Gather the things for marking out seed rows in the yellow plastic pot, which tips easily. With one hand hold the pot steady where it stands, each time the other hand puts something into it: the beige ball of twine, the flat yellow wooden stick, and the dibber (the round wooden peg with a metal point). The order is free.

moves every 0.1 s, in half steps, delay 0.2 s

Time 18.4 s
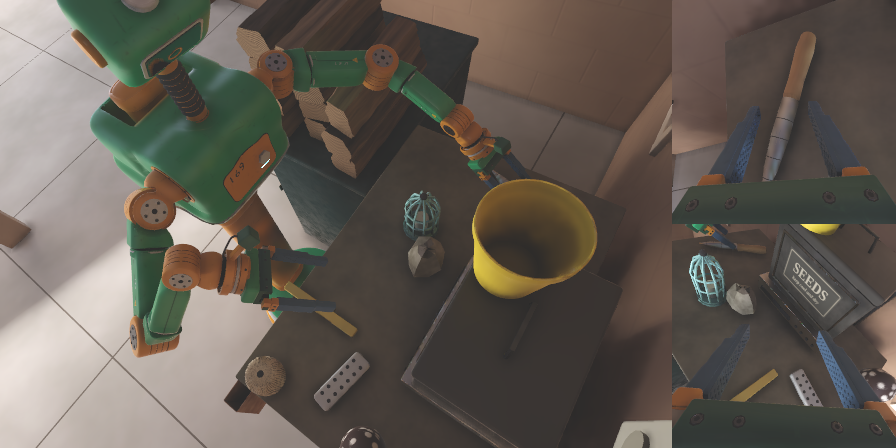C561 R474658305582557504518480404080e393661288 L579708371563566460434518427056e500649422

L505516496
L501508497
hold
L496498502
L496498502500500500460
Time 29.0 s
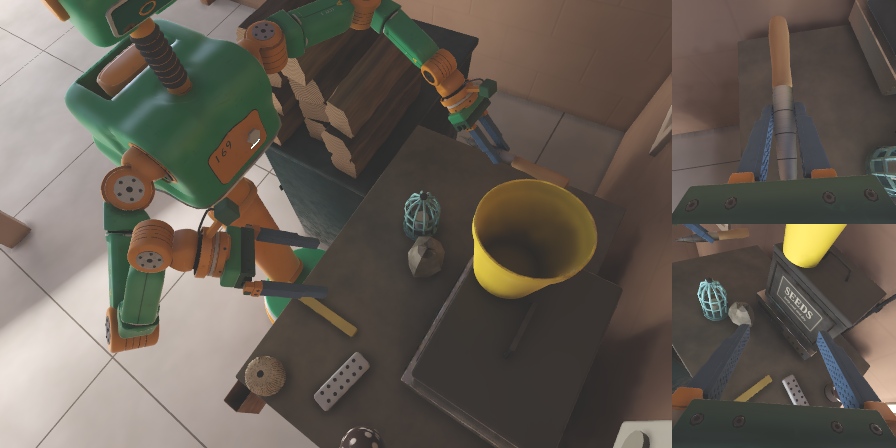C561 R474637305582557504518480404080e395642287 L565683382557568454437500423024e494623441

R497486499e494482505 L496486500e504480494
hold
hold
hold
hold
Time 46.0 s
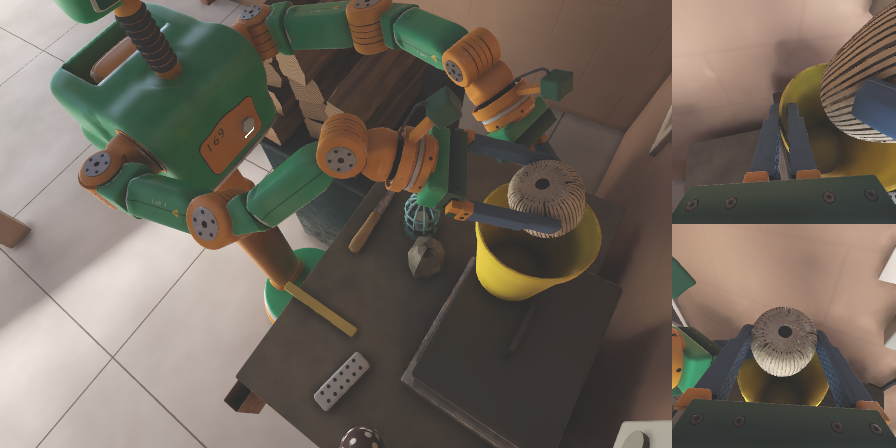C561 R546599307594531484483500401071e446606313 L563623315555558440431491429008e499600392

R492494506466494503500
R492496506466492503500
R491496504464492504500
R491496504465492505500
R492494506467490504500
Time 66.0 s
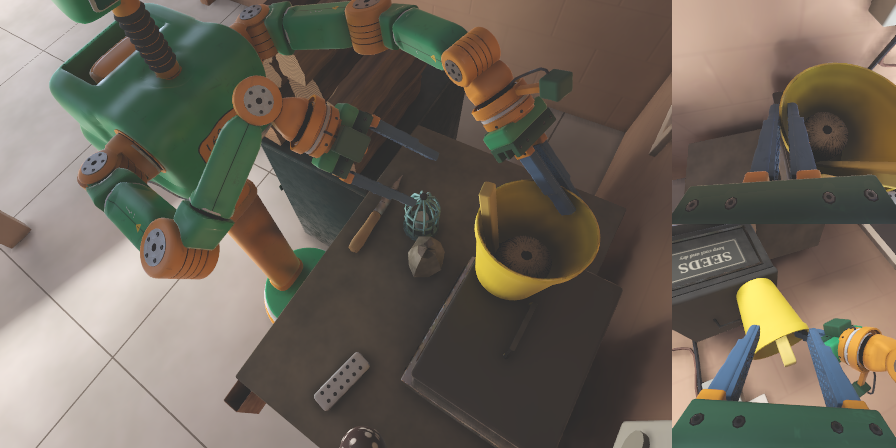C561 R513614324579561489550448569056e436601300 L562623315555558440430492429008e499600392

R468572530551510509500
R467572529550512512500
R468574526549514515500
R468574526547512516500
R469574528546512518500
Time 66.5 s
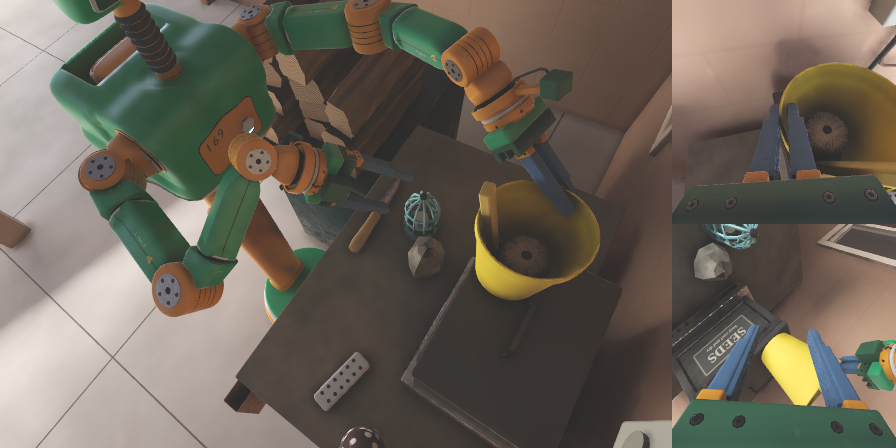C561 R505634332575565511560426532056e430619294 L562623315555558440430492429008e499600392

R469574528543514522500
R468576526542514524500
R468576526541514527500
R468576526539516531500
R468576526537516531500
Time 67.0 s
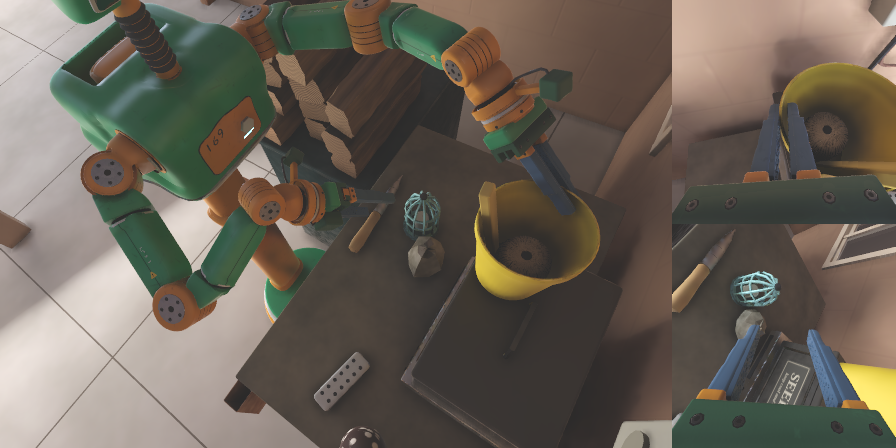C561 R497655339565569531574434492056e421635294 L562623315555558440430492429008e499600392

R468576526535516532500
R467576524531518534500
R467576524528518536500
R469576523526518536500
R472568520522516534500
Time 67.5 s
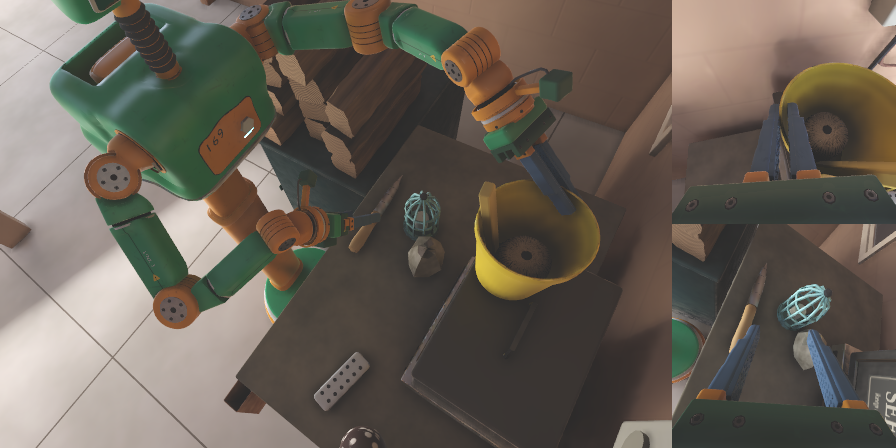C561 R487679346548574547586471459056e413647299 L562623315555558440430492429008e499600392

R475556516517514527500
R482542513510510522500
R486528509507508514500
R494514505503504507500
R496504502
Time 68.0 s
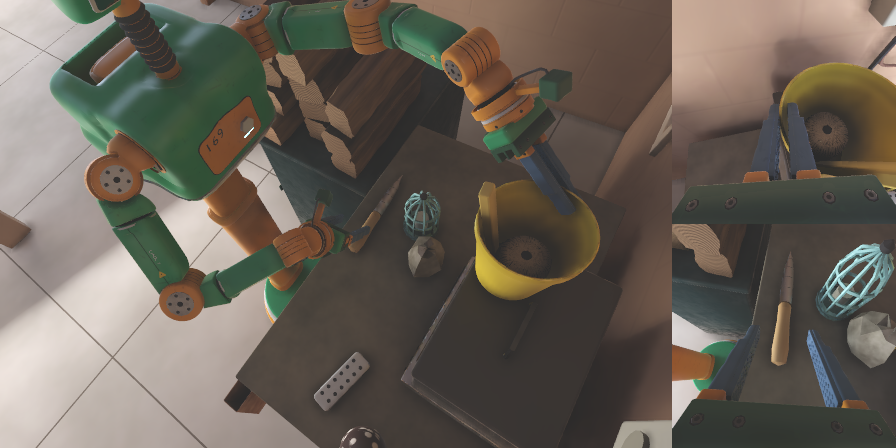C561 R482693350536576554584498446056e411651302 L562623316555558440431492429008e499600392

R498500501
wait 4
R501498502
hold
hold
hold
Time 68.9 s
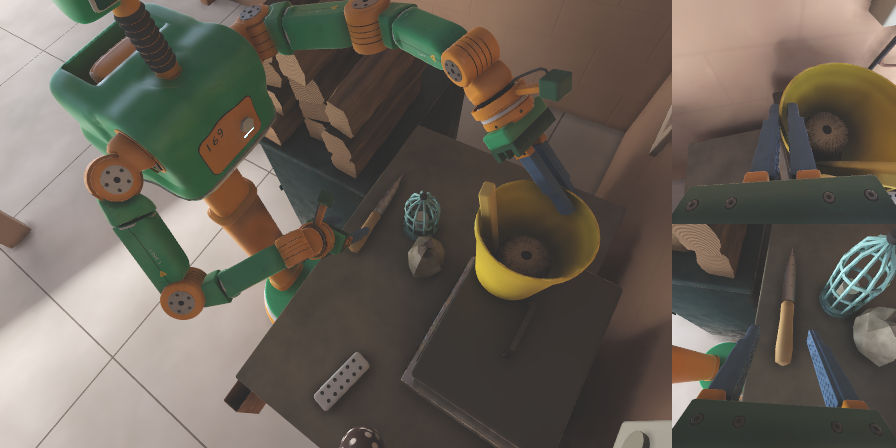C561 R482694350535576554584500445056e412652303 L562623316555558440431492429008e499600392

R504514505500502500500
R508530507
R512544512500502500500
R514552516
R512552516
R509546515
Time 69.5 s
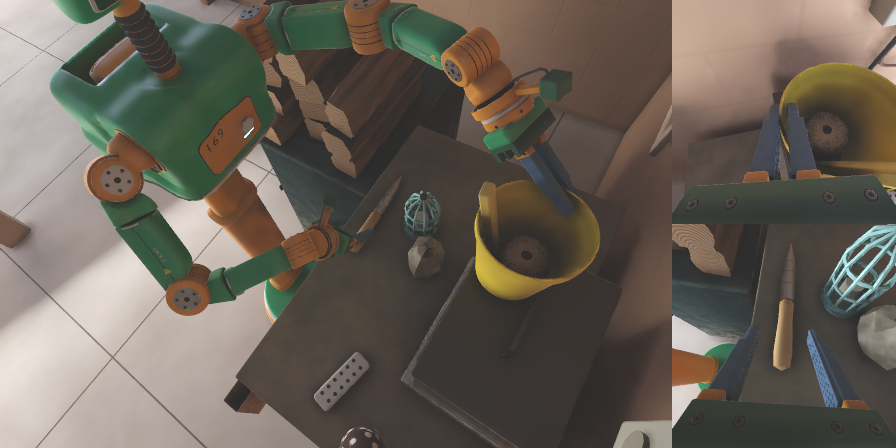C561 R484700352536576554583500445056e413653306 L562623316555558440431492429008e499600392

R509540514
R508534512
R504524509
R503516505
R501510502500502500500
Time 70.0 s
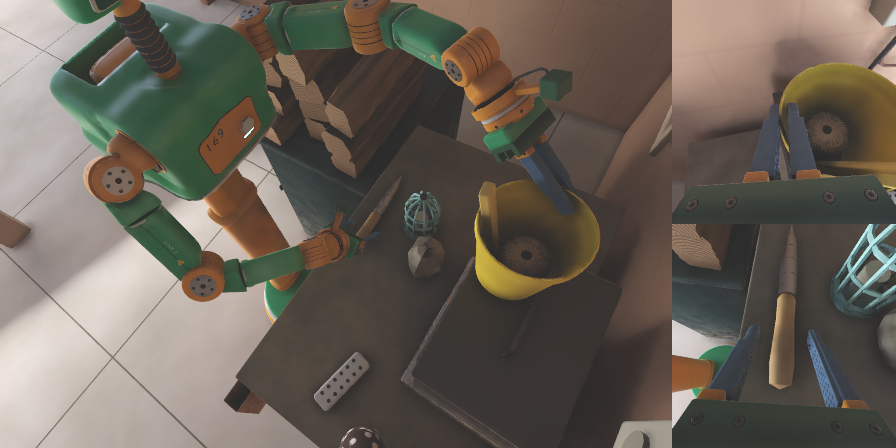C561 R487712356536576554583500445056e416656312 L562623316555558440431492429008e499600392

hold
R498500501
R498500501498500501460
R498500501498500501460
R498498501500500500460
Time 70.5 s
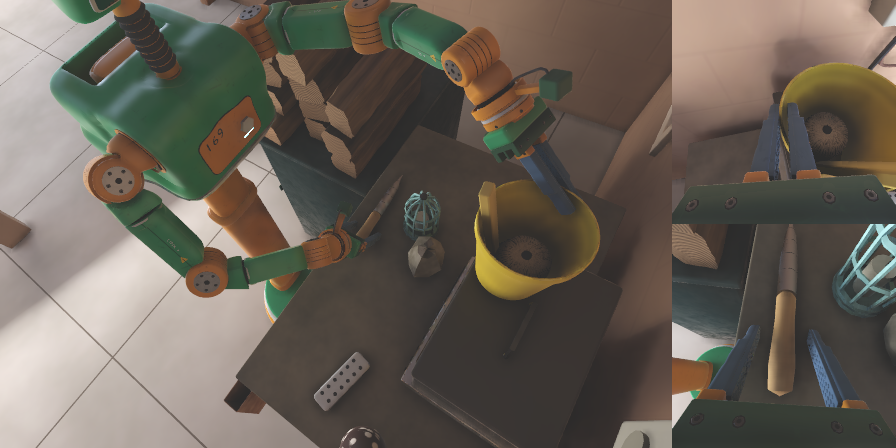C561 R487715356536576554583500444054e417656314 L562623316555558440431492429008e499600392

R498500501500500500490
R498500501499500498490
R498498501499500498490
hold
hold
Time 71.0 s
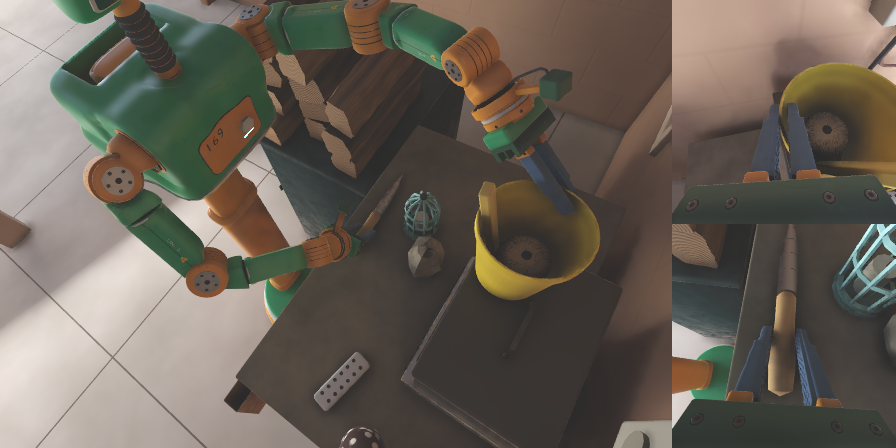C561 R487715356536577553583500444027e417656314 L562623316555558440431492429008e499600392

hold
hold
R498480496498496501500
R498460490494488501500
R499446483487478501500
R501438478479468503500
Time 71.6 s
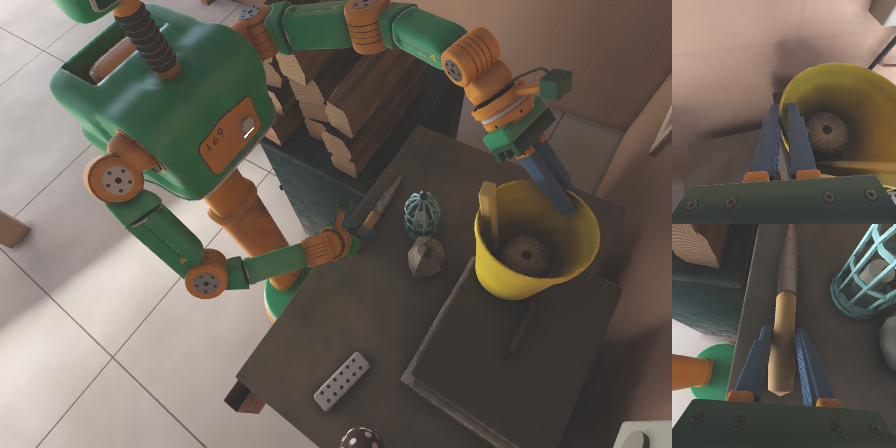C561 R487712356535578553584499446027e417656313 L562623316555558440431492429008e499600392

R503434474474460501500e552456489
R505436473474458501500
R507436472474456501500
R506436471471456500500
R508438470471456500500
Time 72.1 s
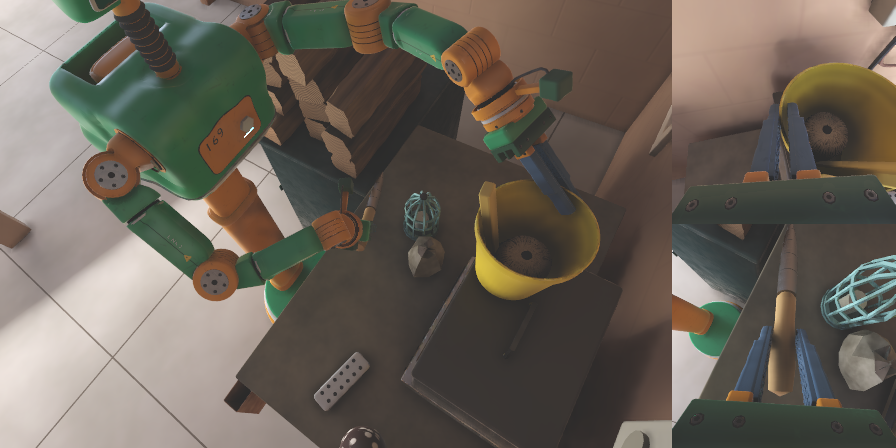C561 R488694349516589543597493478027e428645308 L562623316555558440431492429008e499600392

R509440472473456499500
R509438472473456499500
R510438469472456497500
R512438468472458497500
R512438468472458497500
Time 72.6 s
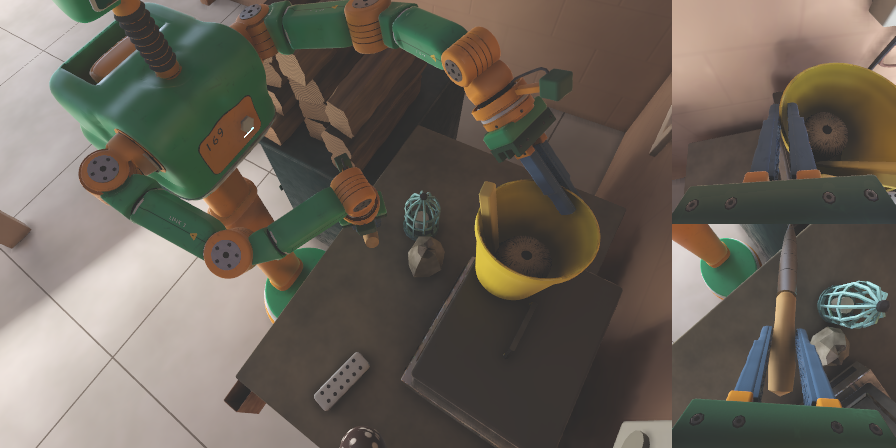C561 R491677340502598521597493522027e441629310 L562623316555558440431491429008e499600392

R512436468472456497500
R513436467470458497500e515434522
R513434467470458497500e509434524
R513432467471458496500e503436521
R516430468471460494500e498444519
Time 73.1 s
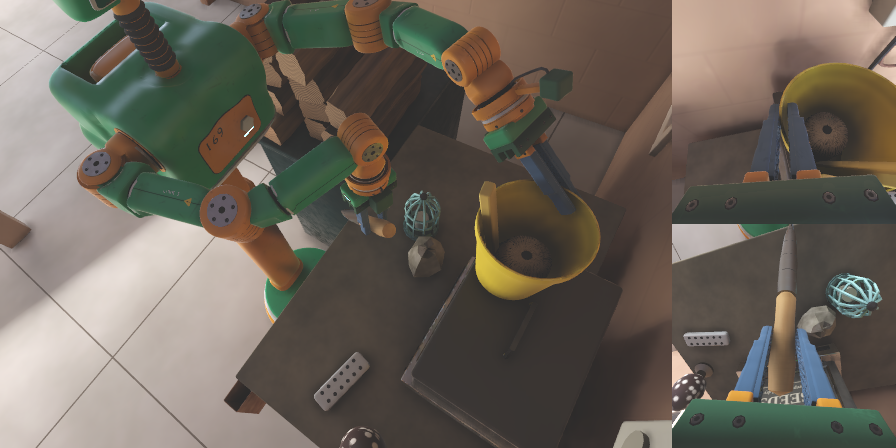C561 R495659331501600494580503560027e447611316 L562623316555558440431491429008e499600392

R518428467471460494500e496452520
R518428467471460494500
R520426467469460490500
R522424466468462488500
R522420466470464488500
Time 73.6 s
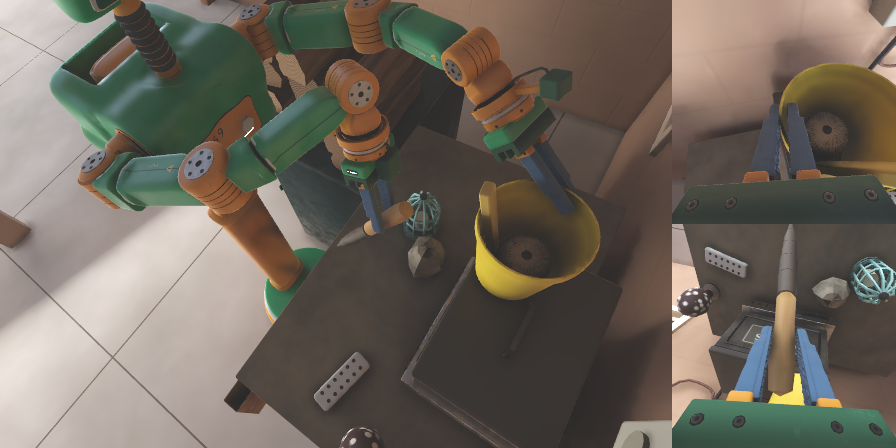C561 R500638322514594469551520583027e447596321 L562623316555558440431491429008e499600392

R524416467469464486500
R525414468468464484500
R528410469471466480500
R528406469474468477500
R530402470476472472500
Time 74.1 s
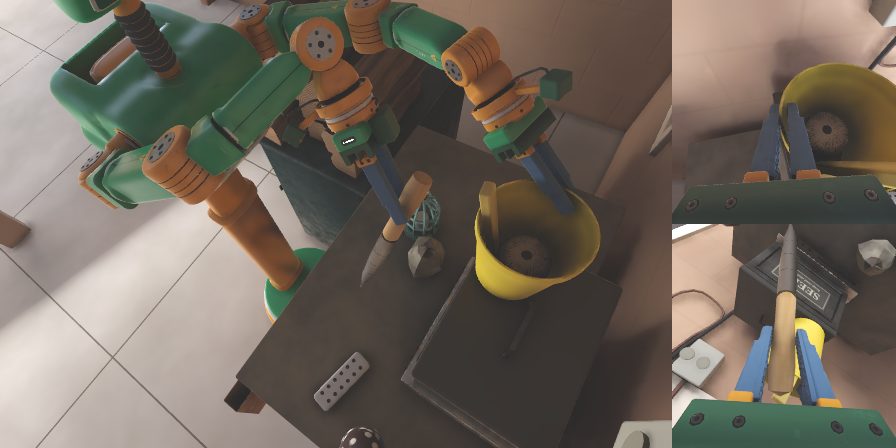C561 R507615313540578452525542588027e442586319 L562623316555558440431491429008e499600392

R531400472480474467500
R532398474488476464500
R534398478496480458500
R534408482510486456500
R532420487523490459500
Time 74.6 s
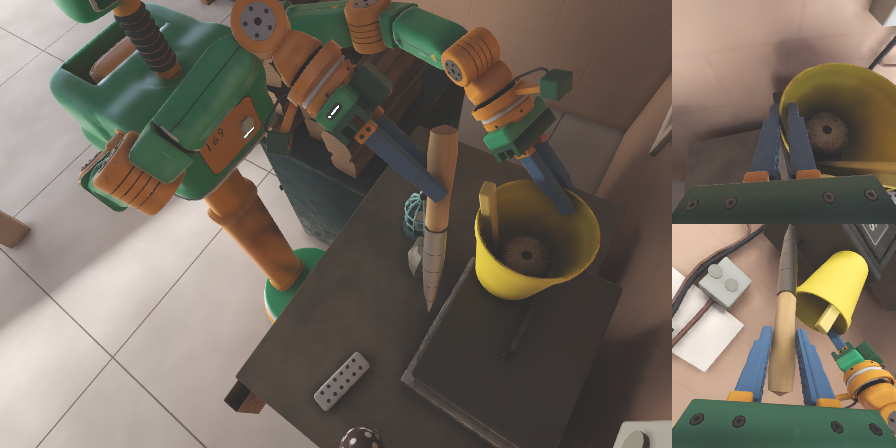C561 R517584305574550455517550585027e433578311 L562623316555558440431492429008e499600392

R530438493533494462500
R525456497540498468500
R519474502540500477500
R513486505534502484500
R508492503528504489500
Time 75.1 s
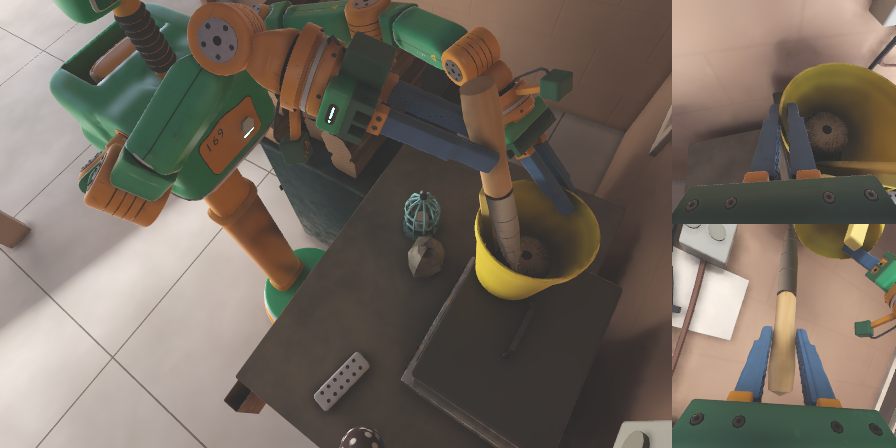C561 R524569302589536471523520595027e432579309 L562623316555558440431492429008e499600392

R504496503521502493500
R501500502510500498500
hold
hold
hold
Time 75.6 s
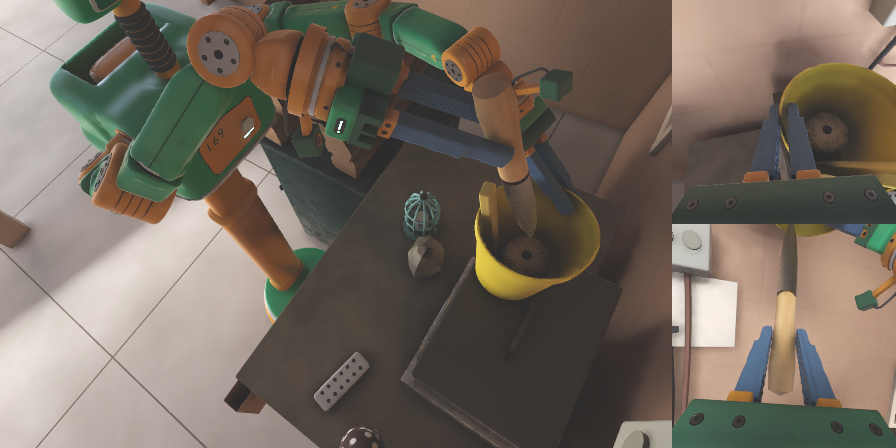C561 R527568303591534477525500597027e433579310 L562623316555558440431492429008e499600392

hold
R496502502
hold
hold
R496500502
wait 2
R501516502500502500505
R506532504499504503500
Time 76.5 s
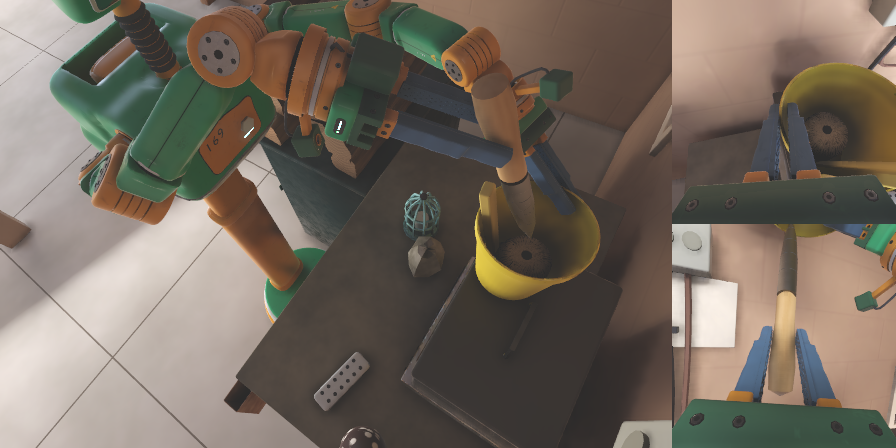C561 R526568303591534477525500597027e433580310 L562623316555558440431492429008e499600392

R512548503497504508500
R515560504494506511500
R515566504495506513500
R514568502496504515500
R512566497498502514500
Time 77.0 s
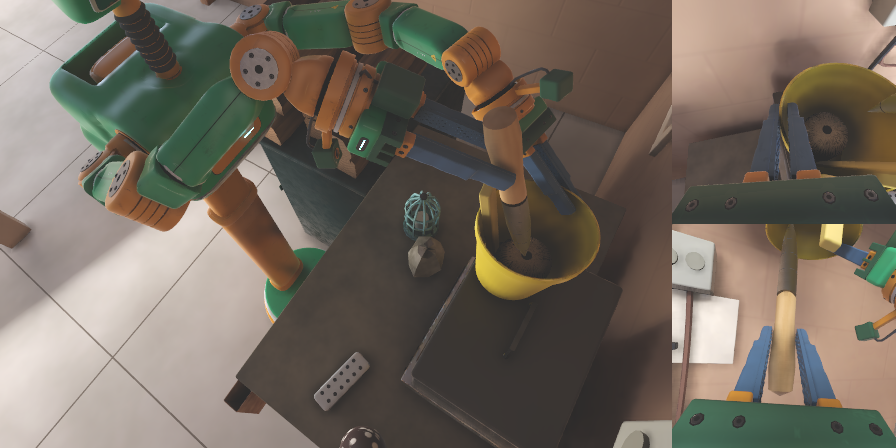C561 R530580303587539471529504595027e435583309 L562623316555558440431492429008e499600392

R508564494499500512500
R504556489503502507500
R503548488507502506500
R501540488510502502500
R501532488509502500500
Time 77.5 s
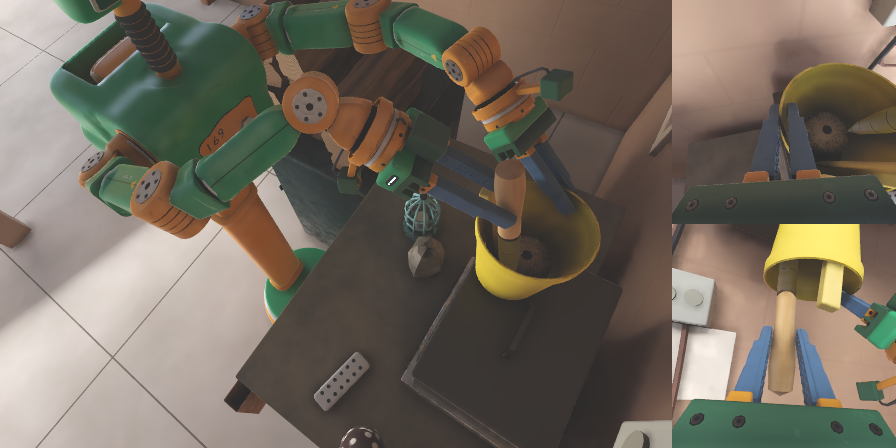C561 R534597301582548470531507595027e439588310 L562623316555558440431491429008e499600392

R502522490509502500500
R501516493507502501522
hold
hold
hold
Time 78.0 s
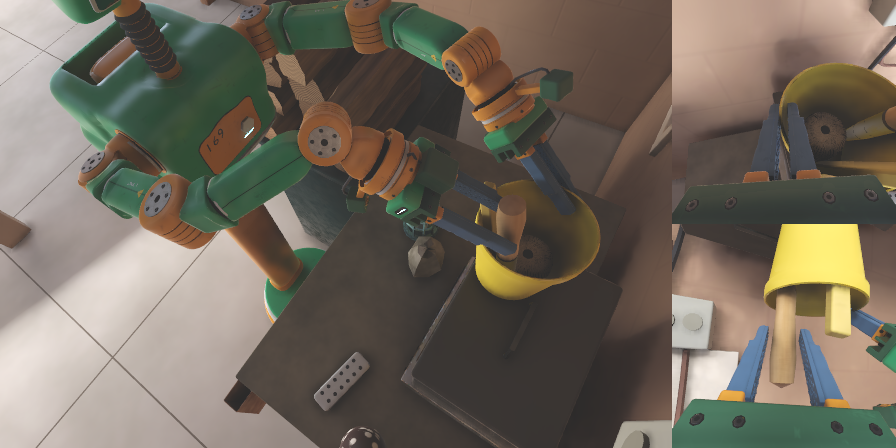C561 R535604298581551472532500595046e439592308 L562623315555558440431492429008e499600392

hold
hold
R488488503
R479474507
R467458509
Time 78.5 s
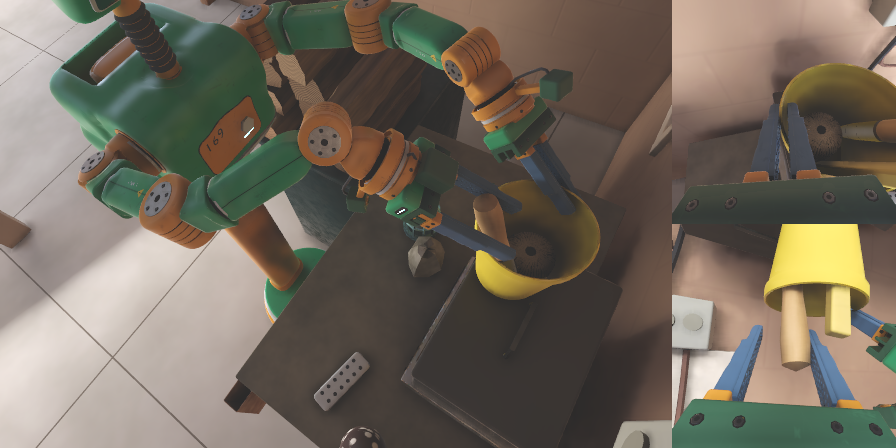C561 R535604298581551472532500595049e439592308 L562623315555558440431492429008e499600392

R457446511
R443448507e473482480
R429454500
R421462493
R421470491
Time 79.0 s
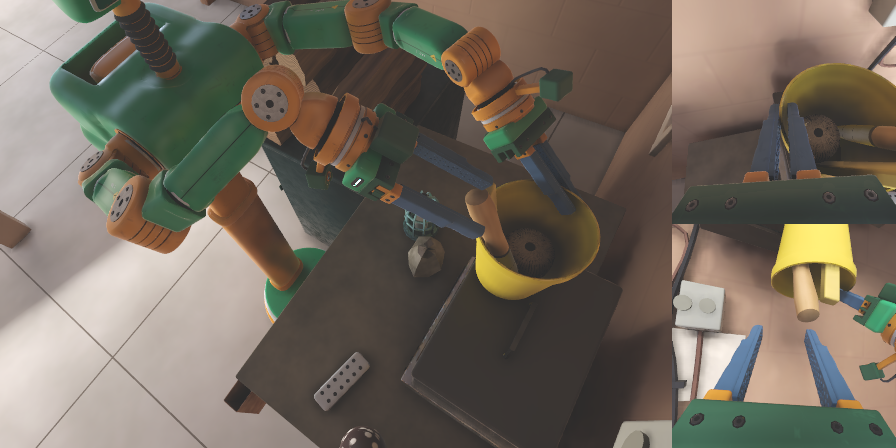C561 R524591300582551472532500595049e434587304 L562623316555558440431491429008e499600392

R430478491
R441484492 L496502502500500500520
R455488494
R470490497
R482494500
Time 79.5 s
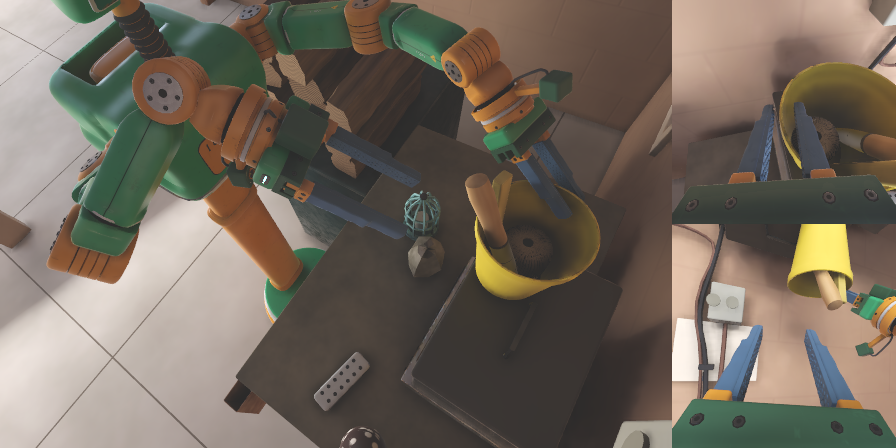C561 R505584298582551473532500595049e421584295 L562623315555558440431491428028e499600392

L495496504
L491484509
L484470514
L478454524
L472444531500502500500
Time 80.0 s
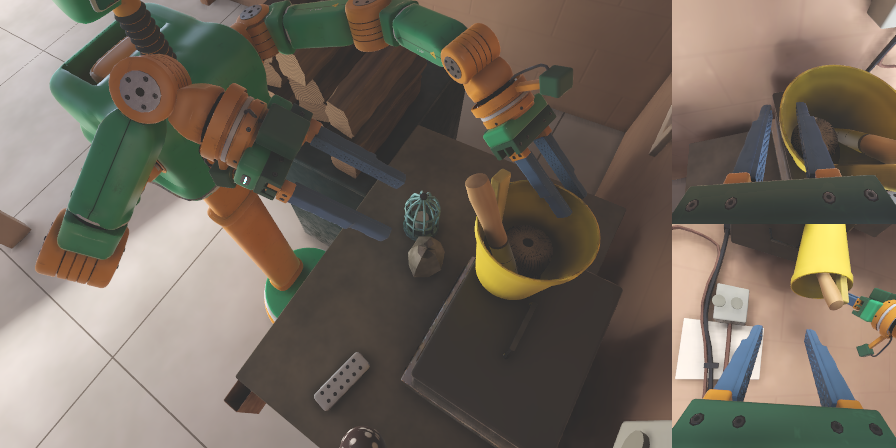C561 R502583297581551473532500595049e419584294 L562621316555558440431492429028e499599392

L467442542
L462446555500500500522
L460456565
L461466569
L468476564
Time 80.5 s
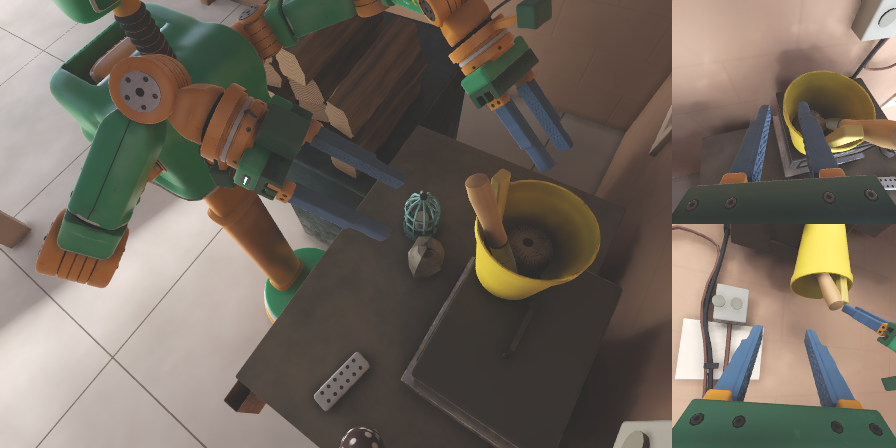C561 R502583297581551473532500595049e419584294 L553605329556557439431492429050e500592408

L472482553
L478486539
L484492527
L491496513503502501500
L495498504
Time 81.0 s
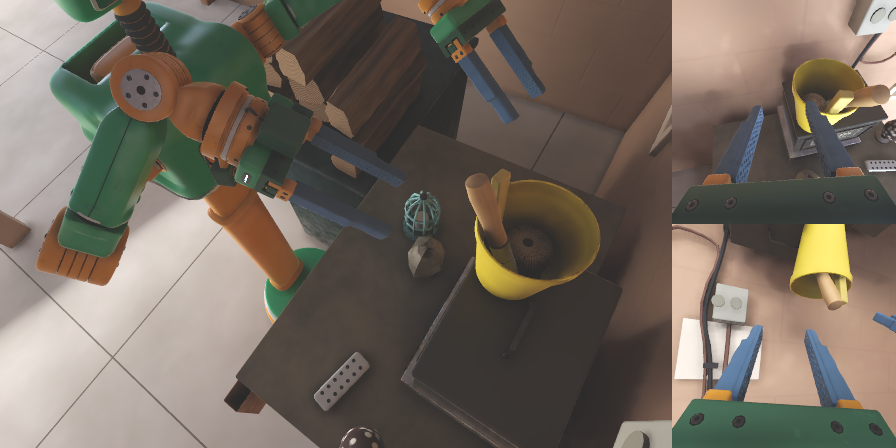C561 R502583298581551473532500595049e419584294 L547600341555557439431491429050e499591419

hold
hold
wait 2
R495498503 L495500498
L495500498
hold
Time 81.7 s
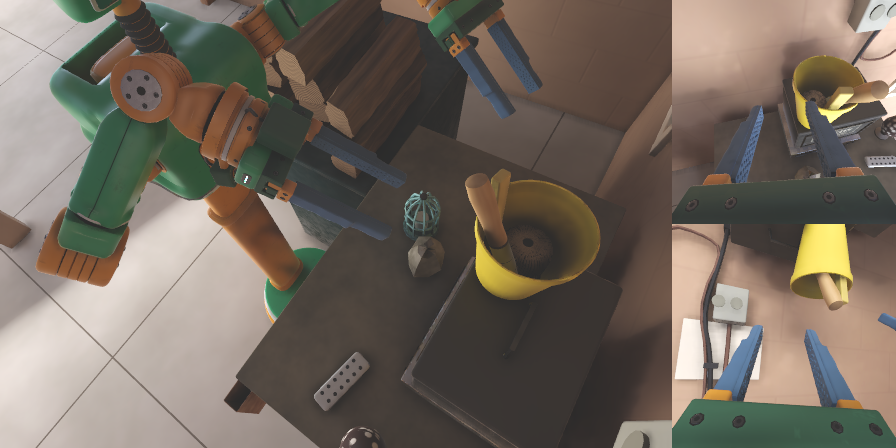C561 R502583298581551473532500595049e419584294 L547599342555558439430492429050e499591421

hold
hold
hold
hold
R496500500
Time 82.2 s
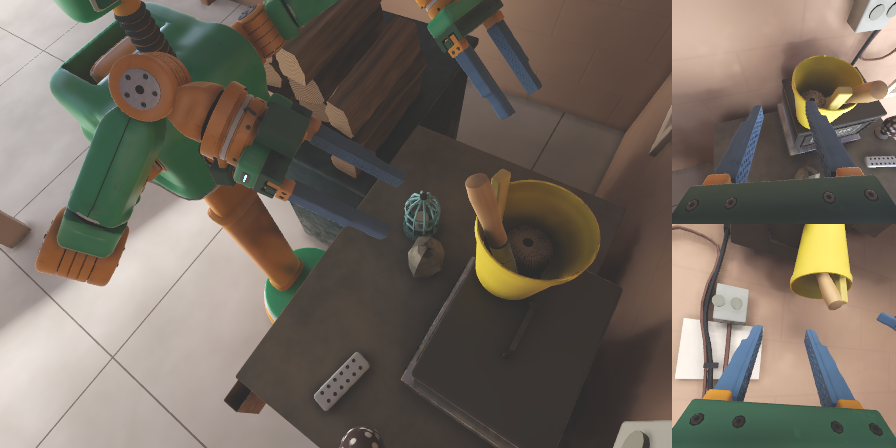C561 R502583298581551473532500595049e419584294 L546600342555558439430492429050e499591420

hold
hold
hold
hold
hold
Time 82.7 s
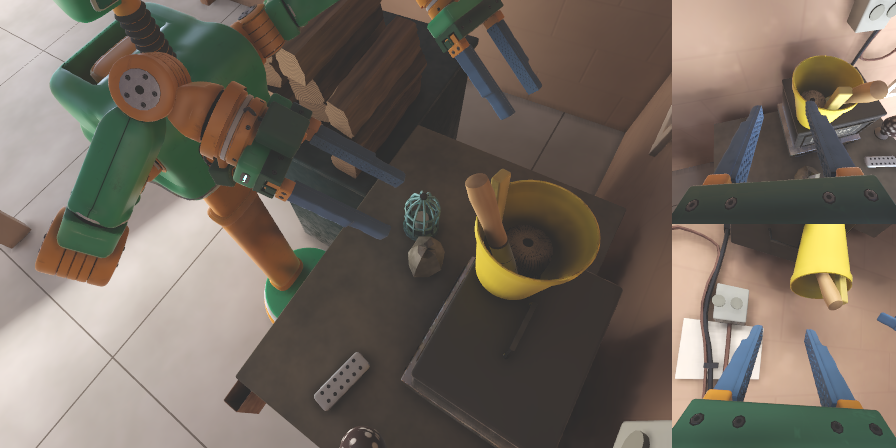C561 R502583298581551473532500595049e419584294 L546600342555558439430492429050e499591420

done
